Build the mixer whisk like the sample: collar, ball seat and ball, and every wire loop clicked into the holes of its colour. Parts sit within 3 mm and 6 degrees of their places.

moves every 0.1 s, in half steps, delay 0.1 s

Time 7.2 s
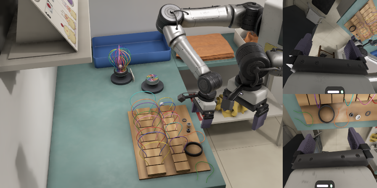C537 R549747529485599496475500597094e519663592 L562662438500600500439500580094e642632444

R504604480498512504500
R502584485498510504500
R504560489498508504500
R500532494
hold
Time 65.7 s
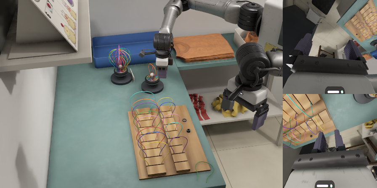C537 R513736599500600500509500600027e539671676 L562662438500600500439500580094e642632444

R514538450500470500500
R512556460499476499500
R509578471499482499500
R504592480499488501500
R504582489e482520468
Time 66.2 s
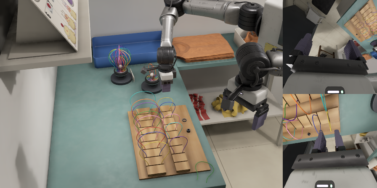C537 R516750588500600500486500599027e530673664 L562662438500600500439500580094e642632444

R502560496
R499530501500500500500
hold
R500500500
hold
R500500500500500500486
R500498500
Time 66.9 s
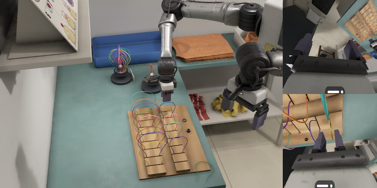C537 R516761587500600500485500599027e528677659 L562662438500600500440500580094e642632444

R497498500500500500473
hold
hold
hold
hold
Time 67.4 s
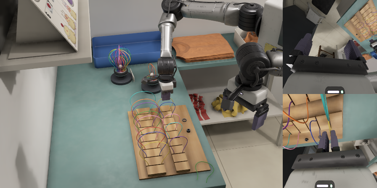C537 R516760587500600500484500599005e528677659 L562662438500600500439500580094e642632444

hold
R500496500
R500474500
R500446500
R498418504500502500500
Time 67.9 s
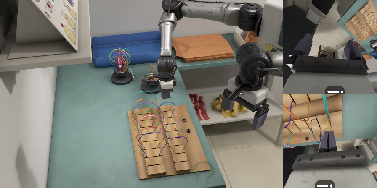C537 R516757587500600500484500599001e528676659 L562662438500600500439500580094e642632444

R498400510500504500500
R496392522500508500500
R492396536500514500500
R485410553501520499500
R482426570501526499500
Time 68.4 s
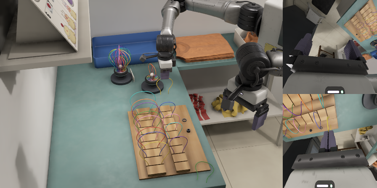C537 R514731593499600500492500600001e534670669 L562662438500600500439500580094e642632444

R478444584500534500500
R477464595500538500500
R474484598500538500500
R474496600501538499500
R474504600501538499500
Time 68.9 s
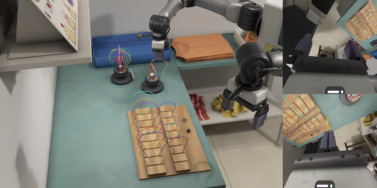C537 R508721616500600500523501597001e548671685 L562662438500600500439500580094e642632444

R474506600500540500500
R474506598500538500500e550514533
R475506592500536500500e545516527
R480506574501530501500
R485504553501522501500
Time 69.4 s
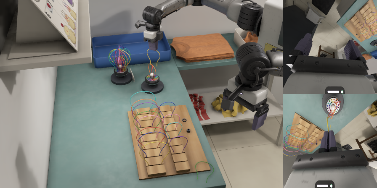C537 R502722641500600499554500584001e562674695 L562662438500600500440500580094e642632444

R493504528
R498500510
hold
hold
R500524500
R497552500
